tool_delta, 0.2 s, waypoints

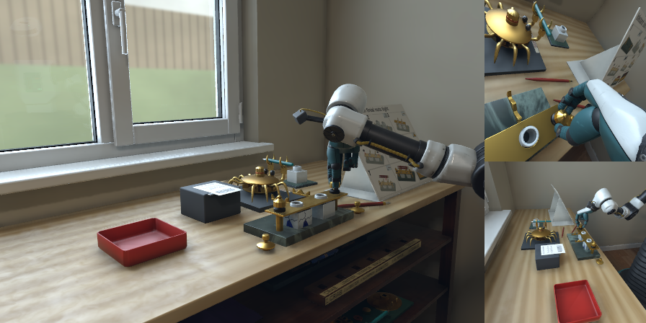R 229 225 938, -1 100 0, 20 0 98, 22, tips 15 27 124, 24 64 125, 6 64 125, -10 40 66, -21 39 59. Base. Camera 317, 0 18 98, 100 2 0

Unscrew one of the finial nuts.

R499501500500499451482t502518495i499494498m500493497r500500497l500500497 B500500500
